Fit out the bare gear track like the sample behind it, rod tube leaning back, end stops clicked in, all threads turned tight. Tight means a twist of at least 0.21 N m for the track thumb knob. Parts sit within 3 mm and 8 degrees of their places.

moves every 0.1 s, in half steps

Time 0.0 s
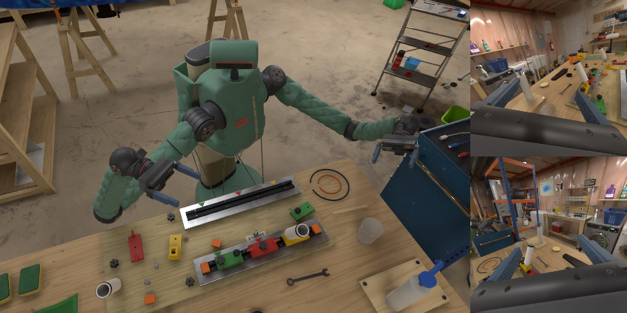C550 R467677364591507458460480410110e361782412 L637709412447507416425542551110e662798544

R500496503 L500498503
B496502500
B486508500
R498494510 B472515499
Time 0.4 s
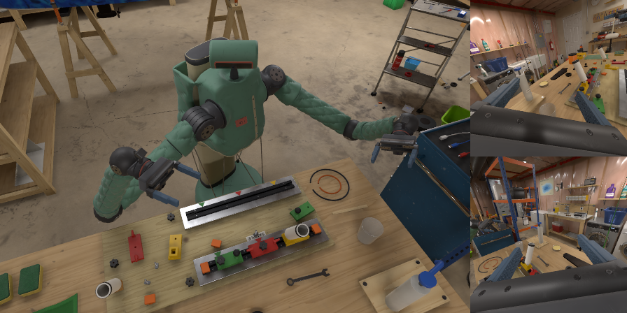C550 R466677366591507458460481410110e361781414 L636710415447508416425542551110e662798547

B460522499
B452525500
B449527500
L501502496 B450527499
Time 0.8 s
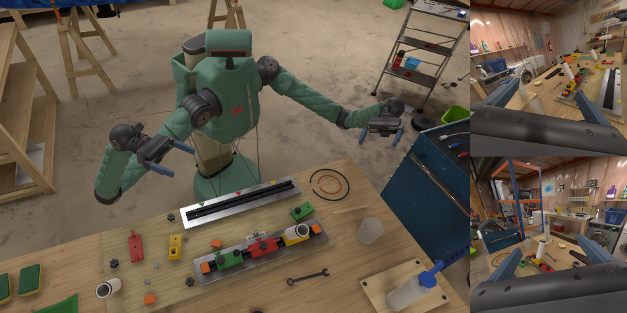C550 R461676388591507458460480411110e355781434 L631709436447507416425543551110e657798567

B457524499
B466519499
B479511500
hold
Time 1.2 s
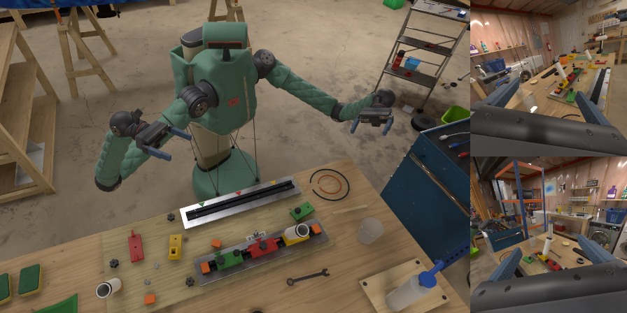C550 R457676404590507458460480411110e351782450 L627709451447507416425542551110e652798581

hold
hold
hold
hold
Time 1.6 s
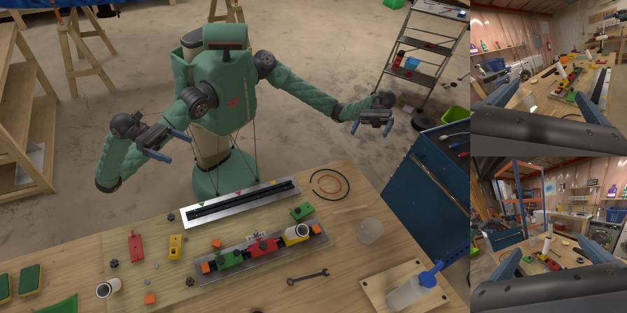C550 R457677402590507458460480410110e351782451 L627710450447507416425542551110e652798582

hold
hold
hold
hold
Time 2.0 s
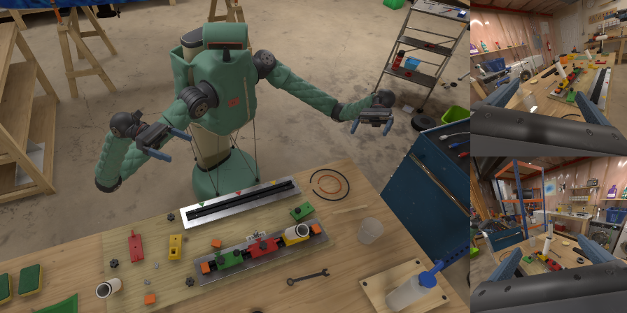C550 R457677403590507458460480411110e351781451 L627709450447507416425542551110e652798582

hold
hold
R500494506 L501494504
R500488503e500490500 L500488503e497492494
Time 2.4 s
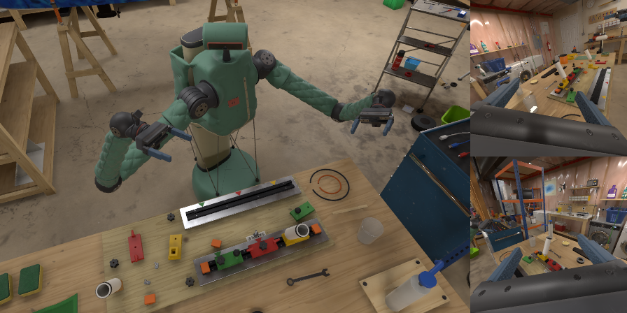C550 R457676403590507458460480411110e351781450 L627709450447507416425542551110e653798582

R500480503e500482500 L500482503e497484494
R500472503e499474501 L499474504e497478494
R500468506e499470501 L499470504e497474494
R500460506e500462500 L500460503e496464493
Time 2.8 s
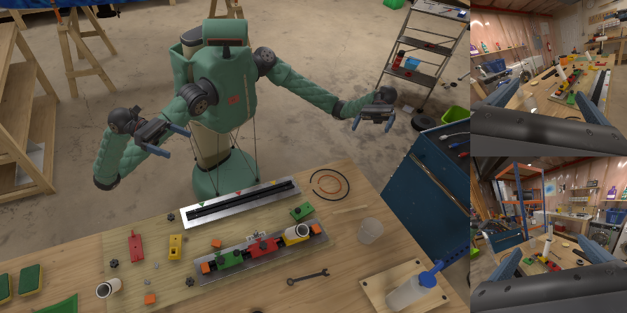C550 R457671403590507458460480411110e351777450 L627704450447507416425542551110e653793582

R500454506e500456500 L500454503e497458494
R500448503e499450499 L501448504e499454493
R500442503e499444496 L501442504e499450490
R500442503e499444496 L500442503e499450490
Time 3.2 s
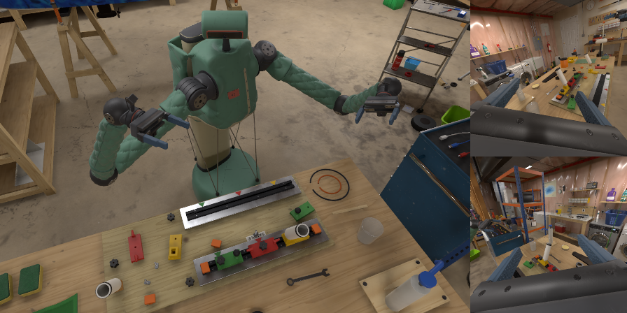C550 R457660403590507458460480411110e351767450 L627693450446507416425542551110e653783582

R501450504e499452499 L500452503e499456493
R501454504e500456500 L500456503e497460494
R499454504e499458501 L501456504e497460494
R499452504e499454501 L499452504e496458493
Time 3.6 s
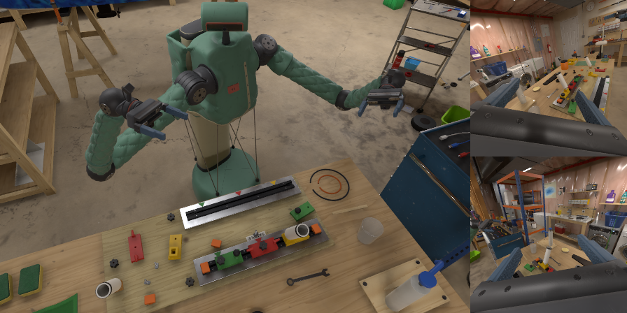C550 R457651403590507458460480411110e351757450 L627684450447507416425542551110e653774581

R499452504e499454501 L499452504e497456494
R501450504e500452500 L499452504e497456494
R501452504e500454500 L501452504e497456494
R501450504e500452500 L501450504e497456491
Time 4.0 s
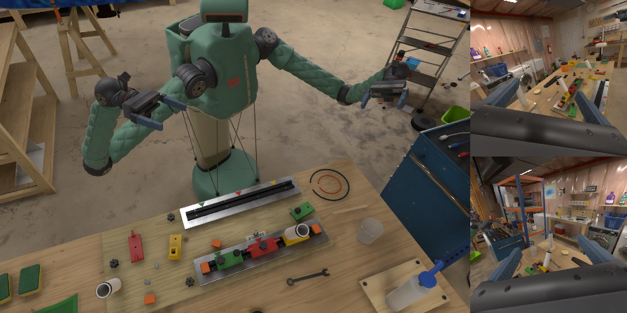C550 R457642403590507458460480411110e351748450 L627675450447507416425542551110e653765582

R499450504e500452500 L500450503e497454491
R499454504e499458501 L500456503e497460494
R500452506e500454500 L500454503e499458493
R501452504e499454499 L500454506e499458493
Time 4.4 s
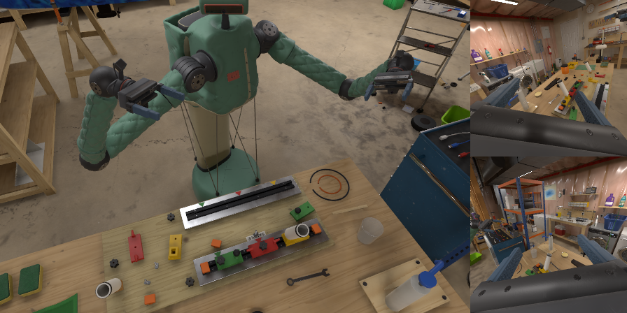C550 R457632403591507458460480411110e351739450 L627665450447507416425542551110e653755582

R501458504e500458500 L500458506e496462493
R500456503e499456501 L501454504e496460493
R499454504e499456501 L500454503e497458491
R499452504e499454499 L499454504e497458491
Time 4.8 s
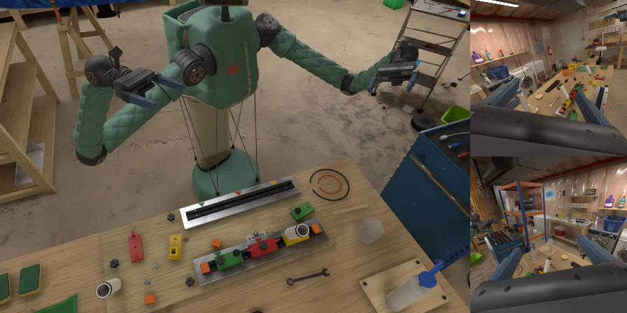C550 R457625403590507458460480411110e351730450 L627658450447507416425542551110e653747582

R500458506e500460500 L499460504e496464493
R501454504e500454500 L501454504e497458491
R500454506e500456500 L501454504e497458494
R500454506e500456500 L501456504e497458494
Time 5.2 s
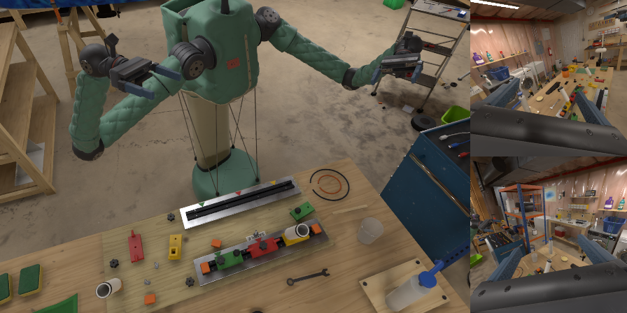C550 R457615403590507458460480411110e351722450 L627648450447507416425542551110e653738582

R500452506e500454500 L499454504e497456491
R501454504e499456501 L499456504e497458491
R500454503e499454501 L499454504e497458491
R499452504e500454500 L501454504e497458491
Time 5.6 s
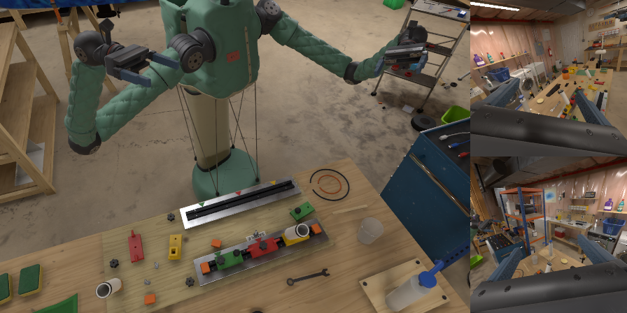C550 R457608403590507458460480411110e351713450 L627641450447507416425542551110e653729582

R500452506e500454500 L501452504e497458491
R500450506e499450499 L501450504e497456491
R501452504e497452500 L499452504e497456491
R500456506e500456500 L499456504e496460493
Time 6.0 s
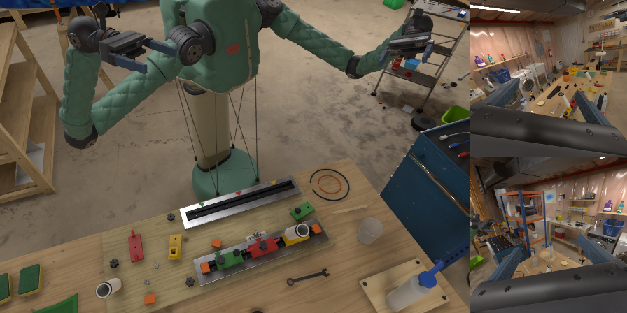C550 R457597403590507458460480411110e351704450 L627630450447507416425542551110e653720582

R500454506e500454500 L500454506e497458491
R499454504e500454500 L501454504e497458491
R500454503e500454500 L501456504e497458491
R501454504e500454500 L500456503e496458490
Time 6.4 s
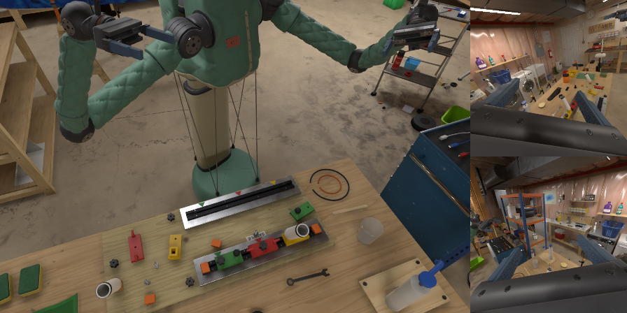C550 R457589402590507458460480411110e351695450 L627622450447507416425542551110e653711582

R500454506e500456500 L499456504e496460490
R500458506e499458501 L500458506e496462493
R500464506e500464503 L500464506e494464494
R500470506e500470503 L501470504e494470494
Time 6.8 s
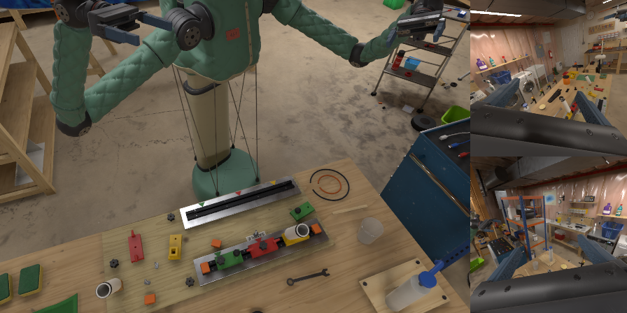C550 R457581403590507458460480411110e351687450 L627614450447507416425542551110e653703582

R500478506e499478501 L501480504e496480493
R501486504 L501486504
R501492504
L499494504
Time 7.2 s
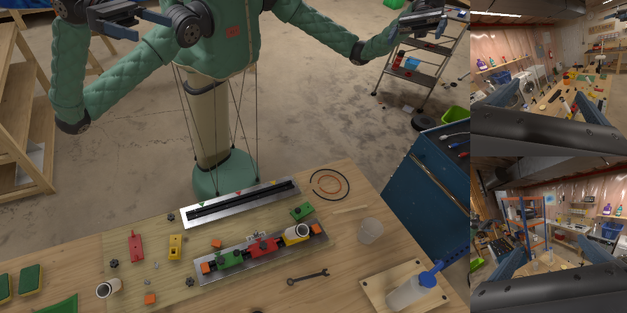C550 R457580403590507458460480411110e351685451 L627612450447507416425542551110e653701582

hold
hold
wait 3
R503496503
R506496500501500501500
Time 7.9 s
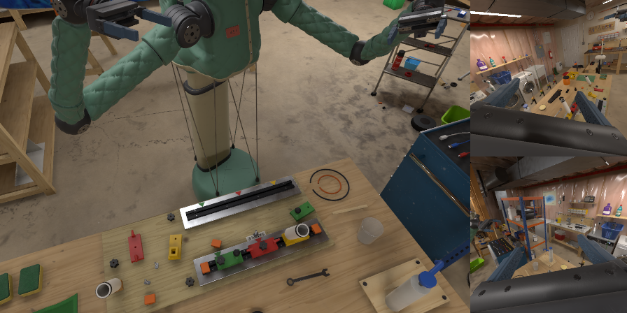C550 R457580403590507458460480411110e351685451 L627612450447507416425542551110e653701583

R508498500
R511498500503500500500e504494493
R514500500503500500500e511494489
R517500497504498501500e509490489
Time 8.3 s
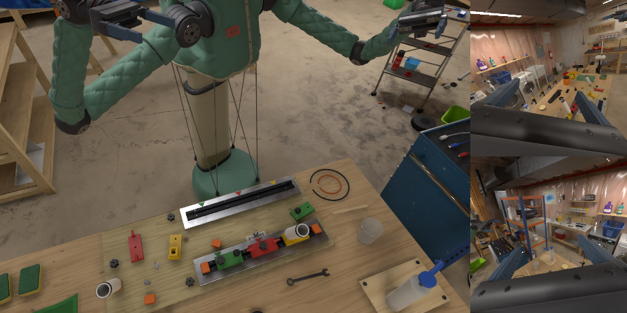C550 R459580401590508458460482410110e352684449 L627612450447507416425542551110e653701583

R518502496504498501500e504488490
R520502495506500503500e504486487
R524502493507500501500e506484486
R527502493507500501500e509482486
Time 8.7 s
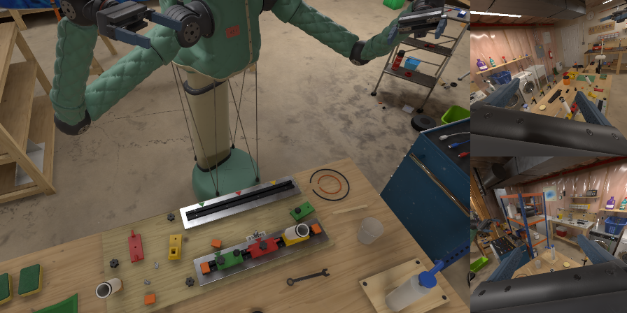C550 R464581399591511459461485409110e353681447 L627612450447507416425542551110e653701583

R528504492507500501500e509484486
R530506490507500504500e507480485
R531508489508500503500e507478485
R533506490508500503500e509476483
